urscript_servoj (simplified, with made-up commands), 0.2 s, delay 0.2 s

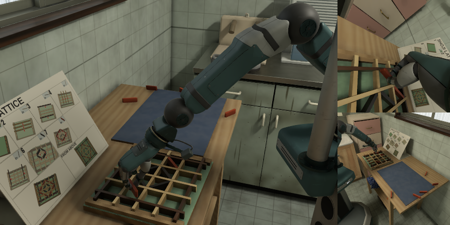R joints -97 40 93 6 -18, -19 655 66, 17 11 -98, -36 93 5, 0, tips 15 36 124, 16 54 125, 6 42 63. Torso joints 545. Base. Camera -771 638 662, 89 -9 -45, -10 -99 1
servoj([-1.6852, 0.6988, 1.6149, 0.1102, -0.3135])
rq_move(255)
set_thumb([0.015, 0.036, 0.124])
set_index([0.016, 0.054, 0.125])
set_middle([0.006, 0.042, 0.063])
set_torso([0.545])
set_base([0.000, 0.000, 0.0000])

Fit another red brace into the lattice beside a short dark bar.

servoj([-1.6857, 0.7054, 1.6152, 0.1030, -0.3132])
rq_move(254)
set_thumb([0.016, 0.045, 0.121])
set_index([0.017, 0.047, 0.122])
set_base([0.000, 0.000, -0.0002])
